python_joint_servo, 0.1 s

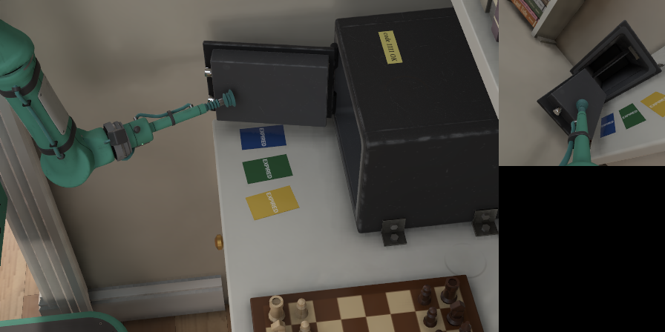R joints 67 -10 78 101 32 -96 -121, 269 -537 943, 34 -94 0, -81 -29 -50, 40. Torso joints 532. Camera -790 -514 2021, 64 -3 -77, -10 -99 -5
arm.servo_j([1.174, -0.166, 1.366, 1.770, 0.557, -1.674, -2.120])
arm.gripper.move(0.040)
torso.move(0.532)

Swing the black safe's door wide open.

arm.servo_j([1.233, -0.218, 1.350, 1.840, 0.497, -1.677, -2.108])
